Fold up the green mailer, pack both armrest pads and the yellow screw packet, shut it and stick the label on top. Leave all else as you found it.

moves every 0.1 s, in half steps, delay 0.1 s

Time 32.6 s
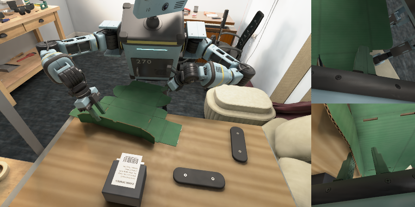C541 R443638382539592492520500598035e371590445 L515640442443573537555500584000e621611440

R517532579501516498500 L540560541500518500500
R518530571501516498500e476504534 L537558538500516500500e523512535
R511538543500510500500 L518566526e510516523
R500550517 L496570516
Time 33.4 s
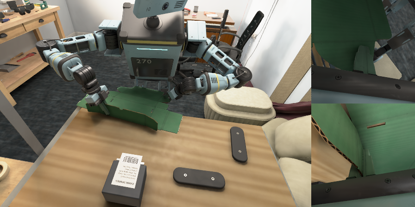C541 R447648397538591484531504595003e365593454 L520662454448573545565500576000e623621447

R502552507 L481468512500502500500
L488440504501504503500
L490418494505504504500
L488402487506502507500e492460471
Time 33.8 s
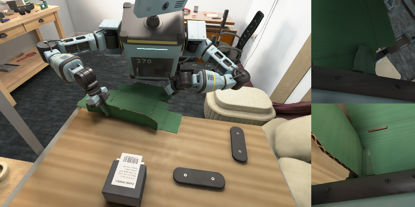C541 R447650397537592484531504595003e365593453 L516656458448573546566500575000e620620443

L486398475506498507500e494454472
L483400466506490507500
L480406456504484506500
L478410446504482506500
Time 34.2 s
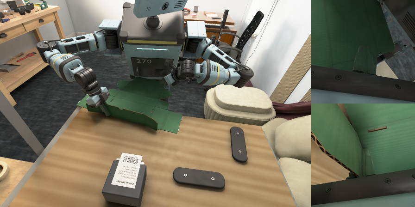C541 R447650397537592484532503595002e365593453 L513634453444569547564500576000e618611437

L471410429506478507500
L466412414506474507500e478458472
L463418400502472505500e474456468
L462430393501472503500e465460467
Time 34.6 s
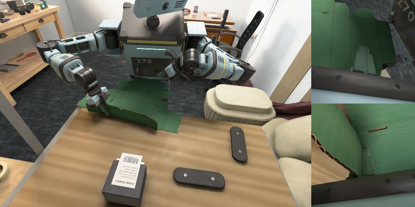C541 R447650397537592484532503595002e365593453 L507615439435565539551500586000e615603432

L460448391502472501500e461468468
L463464396500474500500e463474473
L476484433500482500500e478486485
hold
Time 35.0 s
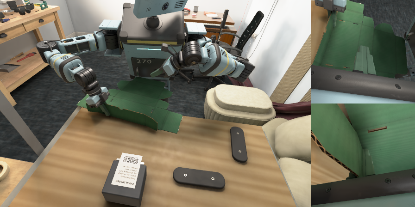C541 R447650397537592484532503595002e365594453 L499603417428564525533500595000e606596425

hold
hold
hold
hold
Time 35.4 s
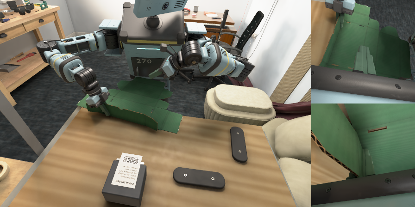C541 R447650397537592484532503595002e365593453 L498602414427564522529500596000e606595425

L498502493
L497504490
hold
hold
hold
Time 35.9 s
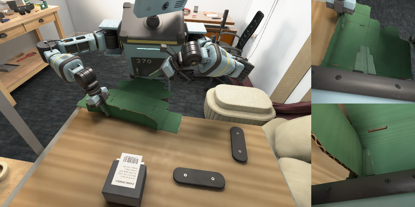C541 R447650397537592484532503595002e365593453 L498602413427564522529500596000e605595424

L516518549500514500500
L534540601500528500500
L543562617500532500500e548536538
R502540507 L542580614501532498500e545538539
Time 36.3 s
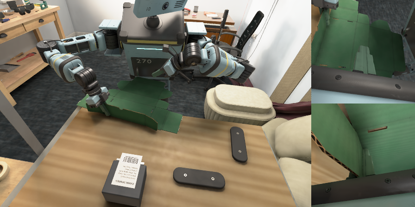C541 R447650397537592484532503595002e365593453 L503608428430564531541501591000e609599427

R499512508 L537592600500530496500e533544536
R487480512 L531592582496528494500e521540529
R449464521503500493500 L521572557496520494500
R409466532498500493500 L514548535498512495500
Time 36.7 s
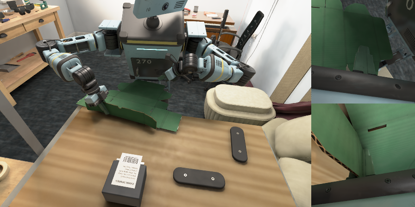C541 R444647399539591486532500595002e364593455 L511627448440567544560501580000e617607435

R384488539497502492500 L507526515
R382504540497502490500
R404518532498500493500 L499498497
R436526521500500496500 L497490492502498501500
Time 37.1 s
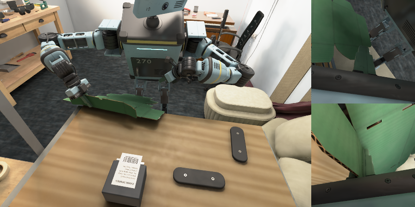C541 R420645408546587484533500594002e355592479 L512631451443568546562500578000e618610437

R469530508 L491466477503492503500
R489530500 L483440459503486503500
R498534499 L475424437503480503500
R498538499 L467416419504476506500e477460470
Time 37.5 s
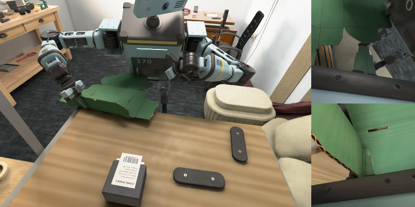C541 R415649409547587484533500594002e353592487 L510622445438566542556500583000e617607435

R498540499 L461422401502472505500e472458468
L458434392502470501500e463462467
R498540499 L454450384502470501500e459466467
L453468382500470500500e456472468
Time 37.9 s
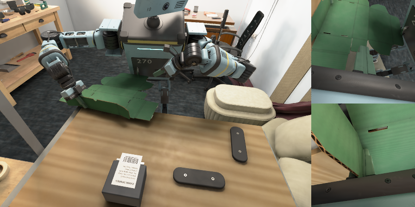C541 R415649409546587483533501594002e353592486 L502605423429564529538500593000e610599428

L456492385500468496500e457478473
L457512389499466491500e461480479
L460536397498464489500
L465556407498464484500
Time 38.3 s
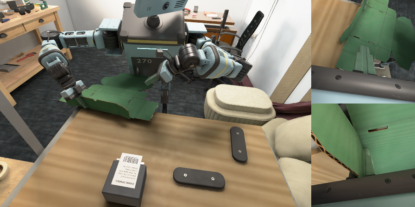C541 R415649409546587483533501594002e353592486 L493604399427567511514500599000e601593422

L470572427499466480500
L475582448499472480500
L481596476500480477500e473504487
L486604497502488473500e472506489
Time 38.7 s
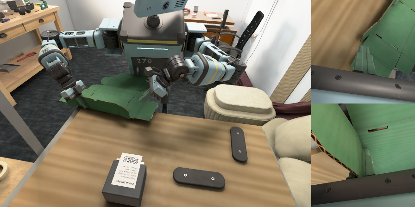C541 R415649409546587483533501594002e353592486 L488619386436577495492500600000e592593418

L490592509503498475500e473512492
L492574514502506479500e477510493
L496562516503508482500e481510495
L495544513501508485500e482506495
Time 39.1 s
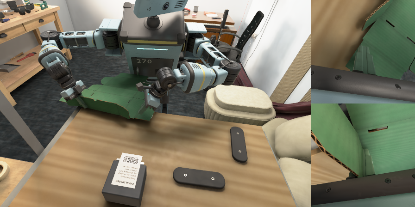C541 R415649409545587483533501594002e353592486 L487638389450587496492500600000e587595416

L492536499e486508497
L490532486
L493522485
L495514492
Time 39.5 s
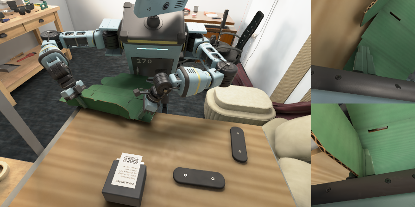C541 R415649409545588483533501594002e353592486 L486645389454589497494500600000e583597415

L495510496
hold
hold
L497504497
hold
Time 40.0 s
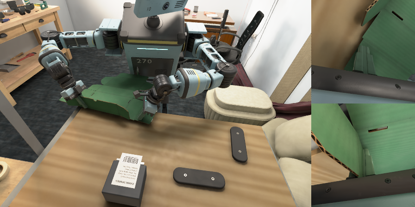C541 R415649409545588483533501594002e353592486 L486646388454589497494500600000e583598415

hold
L495504496
hold
L495500496
L497490501
L510452519500496504500
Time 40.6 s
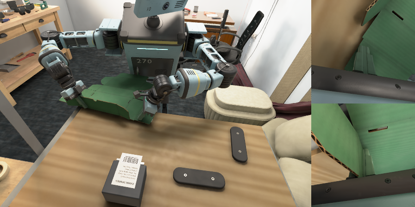C541 R415649409545588483533501594002e353592486 L486646388454589497494500600000e583598415

L523418541500492511500
L536426557497488518500e577474527
L544458564497484520500e588490538
L554482559499486519500e594504546
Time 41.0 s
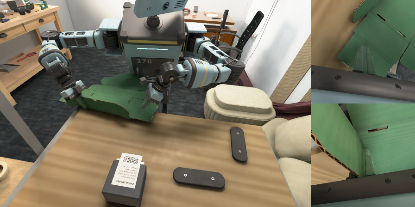C541 R415649409546587483533501594002e353592486 L492633397448585493489501599000e594593419

L560496551499492515500
L550504543500500506500
R500540500 L536508535502506501500
L533512525502508501500
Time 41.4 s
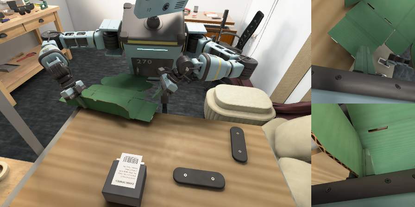C541 R415649409545588483533501594002e353593486 L504630410439579488482501598000e612595429

L539508515501506498500
R500540500501498496500 L560502489501508496500
R500536500 L578496459502514494500
R500514500 L574494430502522490500e518490520
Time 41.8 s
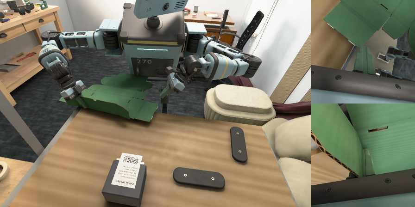C541 R415649409546587483533501594002e353593486 L514631413439579492487500599000e621596437

R500490500 L551494410501530487500e483488483
R498472506499500491500 L517498399501534485500e447492448
R499460513496500488500 L487504399499536485500e417494426
R501464520495500485500 L451516411497532486500e394498419
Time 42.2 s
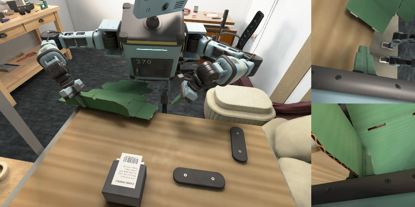C541 R414646410548586483533500595002e353592488 L526630395445584505508500600000e619594435

R506468524495500485500 L419528426497528486500e381498425
R509474523496500488500 L393534459495522485500e377498436
R512484524497500490500 L378536490495516485500e380498450
R510492514 L373538518495508490500e397506467
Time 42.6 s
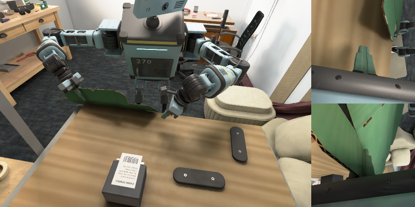C541 R415639415556580480533500595002e353590497 L511634379456589514529500596000e595594419

L382538534496502494500e412508477
L426526525
R500502500501500498500 L473512509
hold
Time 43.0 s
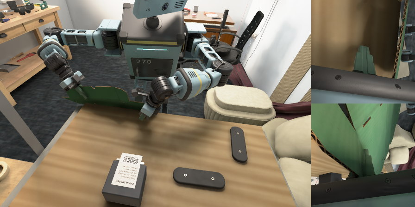C541 R416638417557580480532500595002e353591498 L488641384462591514533500594000e576595413

hold
L524460483
L549418467
L567400466
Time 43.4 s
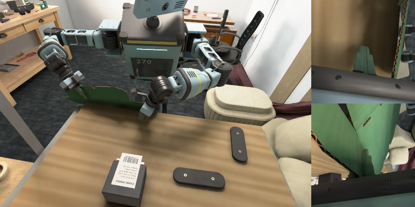C541 R416638417558579480532500595002e353591498 L490638382461591514533500594000e577593414

R503496499 L573408477e537452510
R505476491502496505500 L579414483e546454515
R510456485504494512500 L587426490e549464517
R513446482503494514500 L601446500e565480525
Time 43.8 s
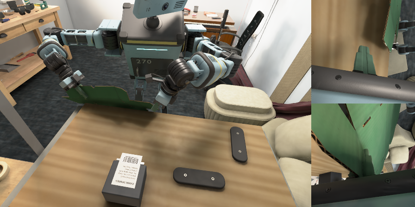C541 R416636416557580481532500595002e353590497 L505617376461591513532500595000e586583416

R517442479503494510500 L612466510e581492535
R525438467503494510500 L618476517e583494540
R533438457503494510500 L620482518501500498500
R538436450502494511500 L620484516
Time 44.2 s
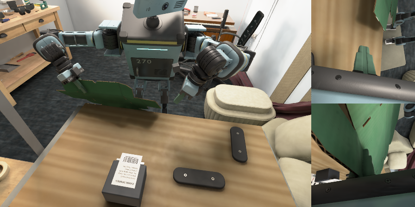C541 R420623411550586485527501596002e354589484 L529608378461591513532501595000e602580423

R540438451504494512500 L620484518
R545446449503494510500e536468411 L619482520e564500550
R546458447502494505500e539466421 L611482519e555496547
R547464445500494504500 L569488511e532498529
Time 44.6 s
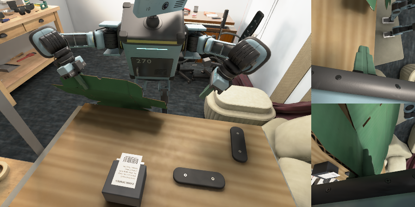C541 R429610400542590490522501597002e360584464 L555604382461591513532500595000e618581434

R547470445500494504500
R538492444
R528518444500500500500
R525530445
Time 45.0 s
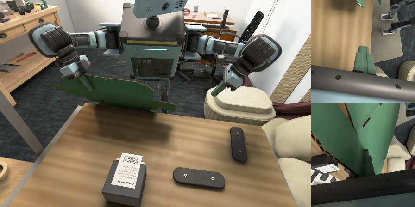C541 R439605388540592492518500598002e370579448 L564603383461591513532500595000e621581438

R523532447 L500500500
R515544450
R504556455
R499564457
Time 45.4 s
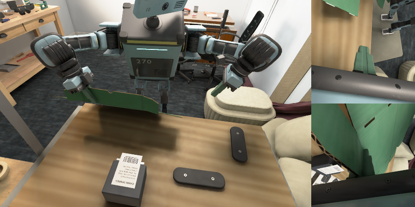C541 R444612376540591493518500598002e376581440 L564603383461591513532500595000e621581438

R499562459e519516479
R498562465
R497562473
R496564477
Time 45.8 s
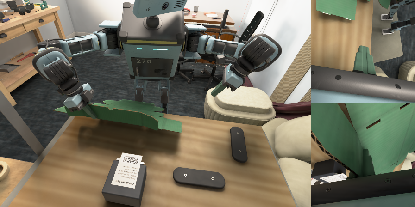C541 R444626367540591493518500598002e380586436 L564603383461591513532500595000e621580438

R495562479
R496570483
R497572490499500502500
R500554496
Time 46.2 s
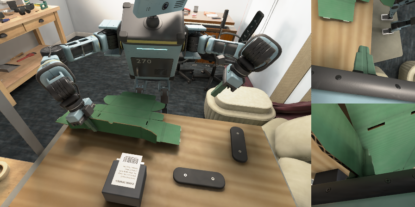C541 R443641363540591492519500598002e382593434 L564603383461591513532500595000e621580438

R500534500
R500514500
hold
hold
